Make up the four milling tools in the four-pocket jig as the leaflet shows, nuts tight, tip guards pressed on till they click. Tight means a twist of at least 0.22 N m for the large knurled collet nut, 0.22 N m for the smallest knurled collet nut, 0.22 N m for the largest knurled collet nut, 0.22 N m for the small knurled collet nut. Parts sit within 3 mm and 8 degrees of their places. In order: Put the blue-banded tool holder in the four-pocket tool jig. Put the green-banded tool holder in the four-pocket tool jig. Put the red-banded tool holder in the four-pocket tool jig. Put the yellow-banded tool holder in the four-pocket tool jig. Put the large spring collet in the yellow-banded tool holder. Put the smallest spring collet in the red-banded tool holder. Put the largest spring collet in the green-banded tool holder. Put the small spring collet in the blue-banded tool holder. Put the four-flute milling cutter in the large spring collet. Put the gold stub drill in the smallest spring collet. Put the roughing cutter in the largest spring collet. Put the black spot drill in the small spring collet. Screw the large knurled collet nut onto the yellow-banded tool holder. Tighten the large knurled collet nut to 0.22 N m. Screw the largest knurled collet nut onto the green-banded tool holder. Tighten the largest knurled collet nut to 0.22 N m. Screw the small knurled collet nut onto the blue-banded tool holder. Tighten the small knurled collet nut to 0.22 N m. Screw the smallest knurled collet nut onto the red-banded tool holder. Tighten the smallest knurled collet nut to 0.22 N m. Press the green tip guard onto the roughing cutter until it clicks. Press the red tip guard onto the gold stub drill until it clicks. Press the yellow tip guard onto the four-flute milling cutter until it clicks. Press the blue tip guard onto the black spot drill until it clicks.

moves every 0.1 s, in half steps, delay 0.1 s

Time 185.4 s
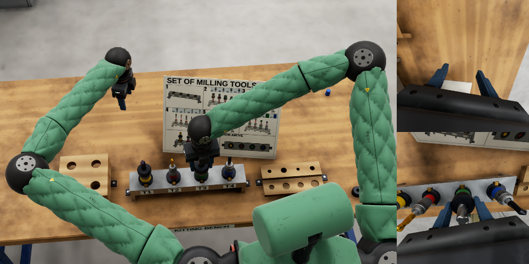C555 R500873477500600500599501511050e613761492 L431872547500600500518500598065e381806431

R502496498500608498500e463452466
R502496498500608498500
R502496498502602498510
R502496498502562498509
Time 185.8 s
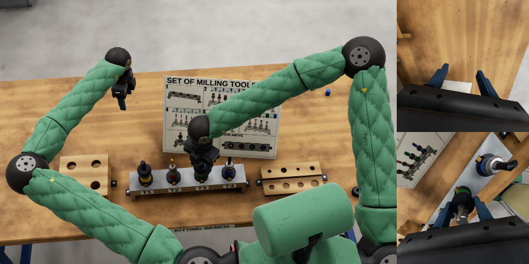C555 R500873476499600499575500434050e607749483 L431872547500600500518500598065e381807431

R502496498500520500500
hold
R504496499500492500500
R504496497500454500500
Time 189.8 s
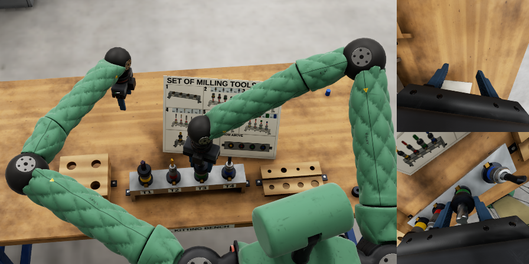C555 R500873476500600500593500464049e610755487 L431872547500600500518500598065e381807431

hold
hold
hold
hold
R504498497500500500516 L511498514501518506500
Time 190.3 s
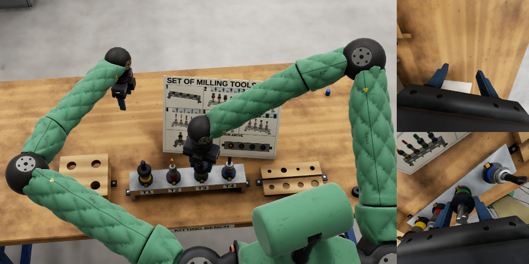C555 R500873476500600500594500466049e610756488 L431872547500600500518500598065e381807431

R504492497 L518502531504536509500
R504470499500498500500 L529504547506552513500
R502442498500496500511 L533506559509564517500
R504420497500494500500 L536506564512568518500e540500560
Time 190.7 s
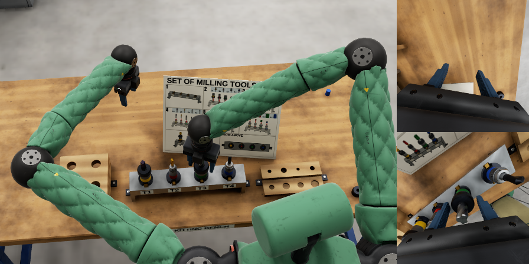C555 R500870477500600500594500466065e612755487 L435873554495600504542499591065e385806437

R508410501500492500487 L536506564513570516500e536500552
R529418515500490500500 L539506566517572513500e533506549
R554442529500490500497 L539506566518570511500e528512540
R577466543500490500500 L543506569520570509500
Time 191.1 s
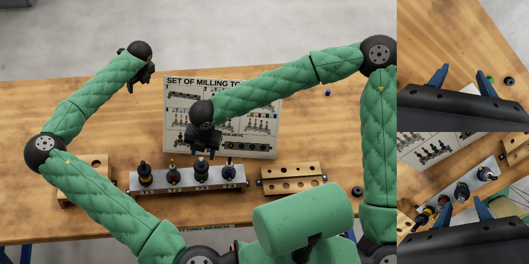C555 R503853478500600500596500472050e620749484 L442875569488598518583500557065e392805447

R591482550500488500500 L549506566520570507500
R597492551500488500500 L557508556521572504500
R595496550500488500500 L563506543522570500500
R595496552500488498500e585528498 L573506531522570496500e512534520
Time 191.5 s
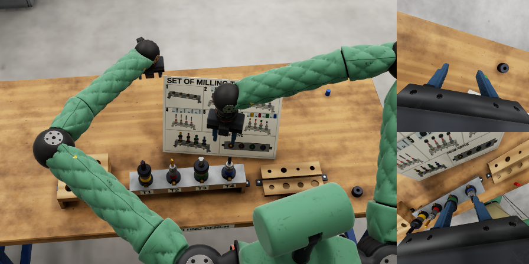C555 R521848489499600500598501481047e642752484 L453878584498594535600500506065e396809452

R595496552502490498500 L579506522521572494500e512534520
R595496552502490500500 L583504519521572492500
R595496550500488500500 L581506518518570488500
R595496553500488500500 L583506517516570487500
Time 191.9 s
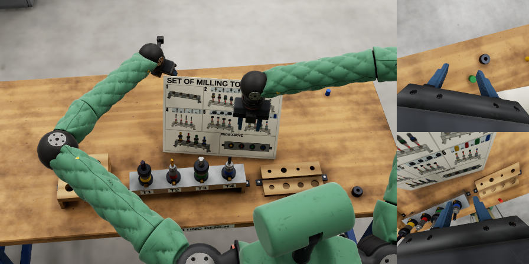C555 R542848501499600500599501489047e662756481 L470879590523587544588500453065e397815455

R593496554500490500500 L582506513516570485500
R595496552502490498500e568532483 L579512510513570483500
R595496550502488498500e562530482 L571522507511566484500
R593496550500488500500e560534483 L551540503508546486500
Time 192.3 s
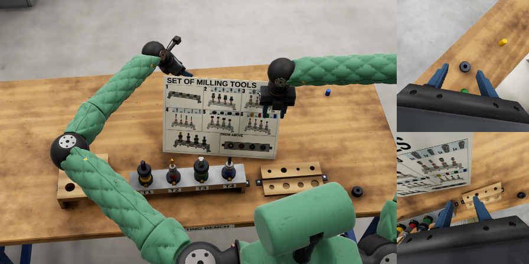C555 R563848513499600500600501498047e681764476 L487882594553579532551500414065e402829462

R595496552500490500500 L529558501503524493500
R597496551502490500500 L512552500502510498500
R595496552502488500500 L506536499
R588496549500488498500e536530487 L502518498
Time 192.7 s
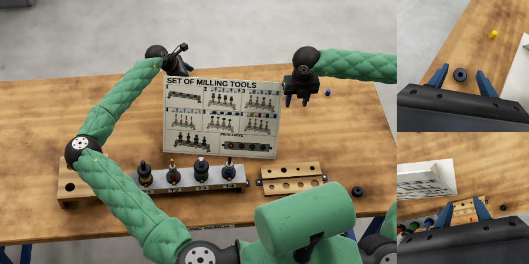C555 R583847525499600500600501507047e696770470 L495893595564574520530500405065e408840467

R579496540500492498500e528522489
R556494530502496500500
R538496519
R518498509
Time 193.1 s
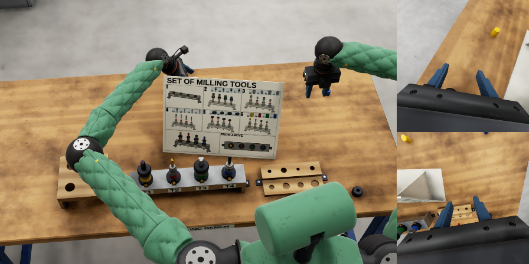C555 R600847534500600500599500513047e706775464 L495896595564574521530501405065e409841467

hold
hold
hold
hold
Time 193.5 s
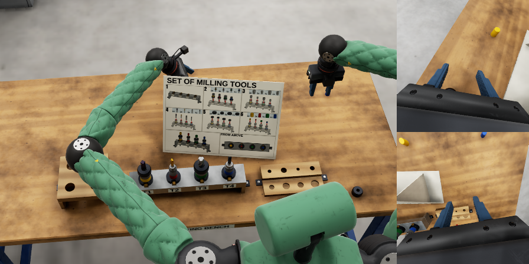C555 R603847536500600500599500513047e707776464 L495896595564574520530500405065e409841467

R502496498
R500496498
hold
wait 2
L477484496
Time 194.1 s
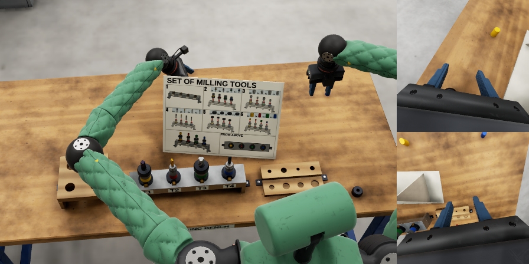C555 R602847536500600500599500513047e707775464 L495896595564574521530500405065e409841467

L453474497
R499496496 L436478498
L435492498
L453508499
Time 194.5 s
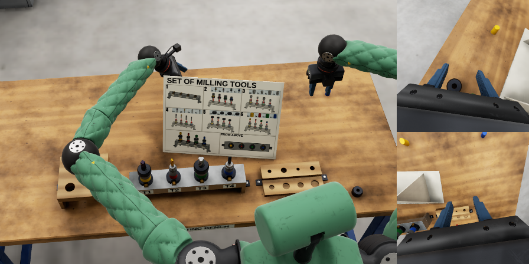C555 R602847536500600500599500513047e707775464 L486893594564574521530501405065e405840464

L479520498
L496516499
hold
L502496498
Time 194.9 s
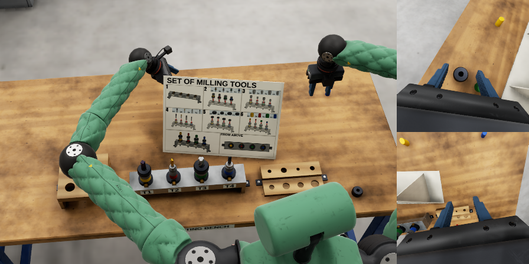C555 R602847536500600500599500513047e707775464 L479896595564574520530500405065e404842463

hold
L500498498
L502516498e517510515
L502534498
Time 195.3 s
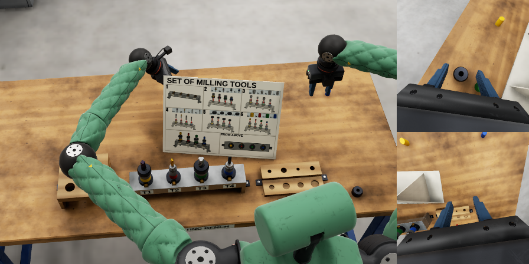C555 R602847536500600500599500513047e707775464 L479896595564574521530501405065e404842463

L502534498
L502526498
L502512500500500500500
hold
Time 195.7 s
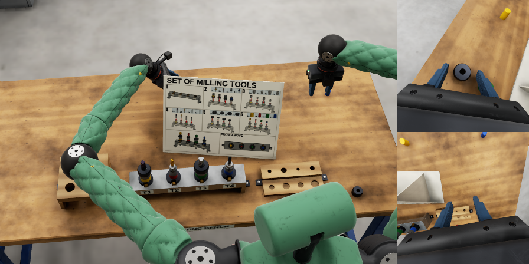C555 R602847536500600500599500513047e707776464 L479904595564574520530500405065e405845463

hold
L502496498500500500460
L502496498500500500460
L502496498500500500460
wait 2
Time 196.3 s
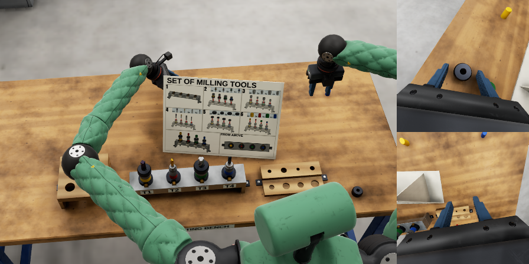C555 R602847536500600500599500513047e707776464 L479904595564574520530500405065e405845463

L502496498500500500460
L502496498500500500490
L502496498500500502490
L501492496500500502490
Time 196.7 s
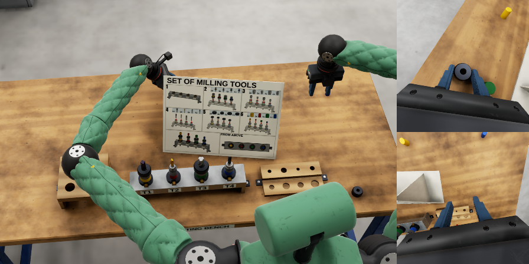C555 R602847536500600500599500513047e707776464 L479904595564574520530500405040e405845463

L499470492500502500500
L492446481502506500500
L479432455502516500500
L466428429500524500500
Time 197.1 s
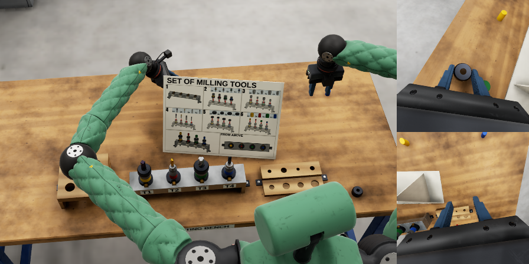C555 R602847536500600500599500513047e707775464 L479899593564574519528500404040e403843462

L462432418498526500500
L460434414498528498500e469480467
L460434414498528498500e472480469
L462436414500528500500e471482465
